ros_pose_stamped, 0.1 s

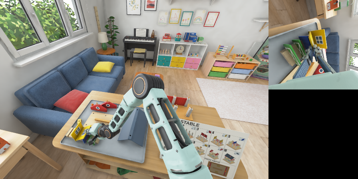R 319 566 94, 13 80 -59, -1 60 80, 5. Base. Camera 4 155 810, 75 17 -63, 22 -98 0
pose: {position: {x: 0.3189, y: 0.5663, z: 0.0941}, orientation: {x: 0.025, y: 0.891, z: 0.449, w: 0.059}}
gripper: {position: 0.0046}
base: {forward: 0.0000, left: 0.0000, turn_left: 0.000}

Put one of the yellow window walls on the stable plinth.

pose: {position: {x: 0.3251, y: 0.5616, z: 0.1182}, orientation: {x: 0.024, y: 0.893, z: 0.445, w: 0.060}}
gripper: {position: 0.0000}
